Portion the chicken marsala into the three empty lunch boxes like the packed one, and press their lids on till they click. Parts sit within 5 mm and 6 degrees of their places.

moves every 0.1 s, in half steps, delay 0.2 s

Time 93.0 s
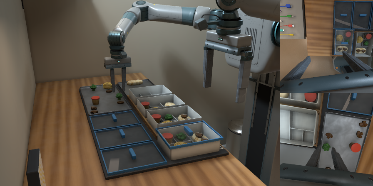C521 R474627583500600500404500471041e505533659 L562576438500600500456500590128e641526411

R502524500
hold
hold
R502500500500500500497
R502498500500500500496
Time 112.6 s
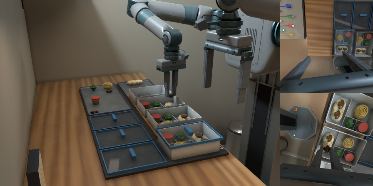C521 R537621551500600500411500454026e501525622 L562576438500600500456500590128e641526411

R501546504500498500500
R501558504
R501552504
R502534502
R502520502500500500504
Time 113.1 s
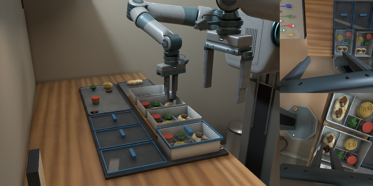C521 R537628551500600500411500454026e500529621 L562576438500600500456500590128e641526411

hold
hold
hold
hold
hold
R502484502e502484498
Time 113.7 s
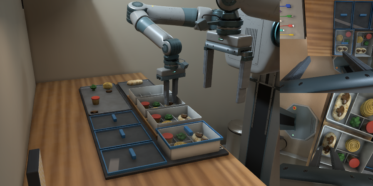C521 R537631551500600500411500454030e499533620 L562576438500600500456500590128e641526411

R502468502
R502450502
R500440508500502500500
R488438530500512500500
R473444560500526500524
R456460597500546500500e513478625
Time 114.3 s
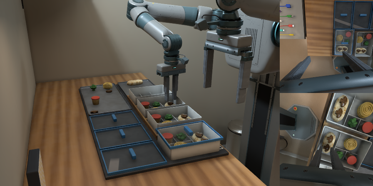C521 R537625551500600500411500454030e500528622 L562576438500600500456500590128e641526411

R443478627500560500500e521492657
R435496646500572500500e532506680
R434508654500576500500e544522683
R432514653500576500500e557530681
R433518656502576500500e568534677
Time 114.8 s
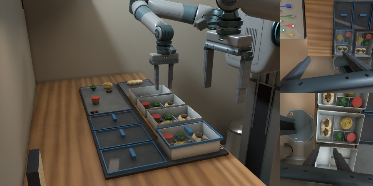C521 R529618569500600500402500482054e503524646 L562576438500600500456500590128e641526411

R432518653502576500500e577538663
R431518655502576500500e587540655
R431518655502576500500e593540644
R431518655502576500500e596542630
R432518653502576502500e594542609
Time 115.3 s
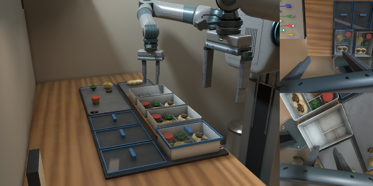C521 R515622599501600499406501534054e517531681 L562576438500600500456500590128e641526411

R434518652502576502500e592540597
R438520642502576500500
R443520629502574500500
R454526607502566500500
R465528581502552502500
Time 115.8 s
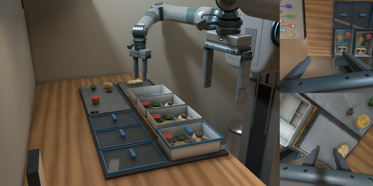C521 R501625629500600499435501576054e536539704 L562576438500600500456500590128e641526411

R480520549502534502500
R491510525
hold
hold
hold
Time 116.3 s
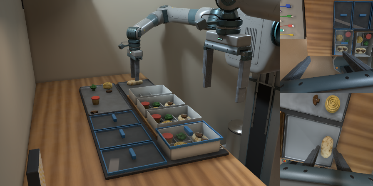C521 R494630644500600499464501593054e544543711 L562576439500600500456500590128e641526411

hold
hold
R502498498
hold
R503498496
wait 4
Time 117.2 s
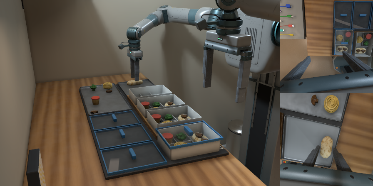C521 R494630644500600500465500594054e544543711 L562576438500600500456500590128e641526411

R500514500
R500528500500500500497
R500528502
R502516500500500500497
hold
R502500500500500500497
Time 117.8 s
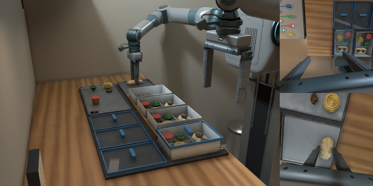C521 R494634644500600500465500594051e543543710 L562576438500600500456500590128e641526411

R502498500
hold
R502498500500500500497
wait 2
R502484500
R503468496500498500500
